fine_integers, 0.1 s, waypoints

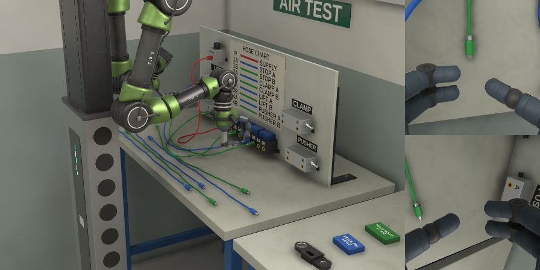R 348 -221 1014, 56 1 -83, 81 23 54, 24, tips 0 -22 130, 12 20 130, -12 20 130. L 316 473 946, 13 3 -99, -90 42 -11, 24, tips 0 21 130, 12 -20 131, -12 -20 131. Base. Camera -695 -1898 1776, 44 83 -35, 88 -47 -1
34769,-22108,101415,16367,20733,5102,2438,0,-2165,12991,1152,1992,13047,-1151,1974,13032,31608,47255,94566,-16328,25371,-695,2441,0,2136,12971,1151,-2006,13053,-1152,-2024,13066,0,0,0

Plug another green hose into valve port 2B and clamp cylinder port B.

32853,-28080,95811,18349,20407,2851,2462,0,-2152,12991,1151,1965,13034,-1152,1963,13040,32046,46201,93314,-17152,24576,-876,2372,0,2144,12964,1151,-2022,13055,-1152,-2006,13026,-43,23,1
